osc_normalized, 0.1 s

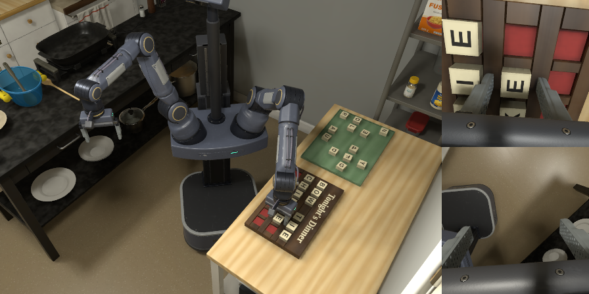R 312 -465 298, 0 0 -100, 0 -100 0, 110. L 590 175 40, 0 0 -100, -69 -72 0, 54. Base. Camera 1422 -132 1338, -69 7 -72, 12 99 -2

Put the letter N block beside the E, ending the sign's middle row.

[0.000, 0.000, 0.000, 0.000, 0.000, 0.000, -1.00, -0.005, 0.006, 0.063, 0.000, 0.000, 0.000, 0.02, 0.000, 0.000, 0.000]
